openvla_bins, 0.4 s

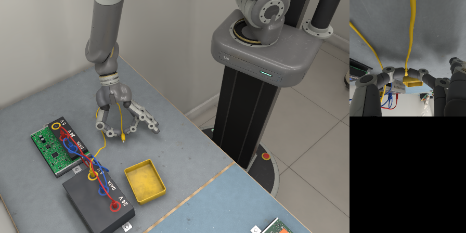R -169 58 1008, 19 93 32, 97 -22 8, 4, tips 0 -18 158, 30 109 169, 0 9 161, -30 106 171. Camera 1701, 1 -63 -77

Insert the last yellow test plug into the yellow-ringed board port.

123 118 117 126 142 135 0 128 129 127 128 124 130 128 126 126 128 126 130
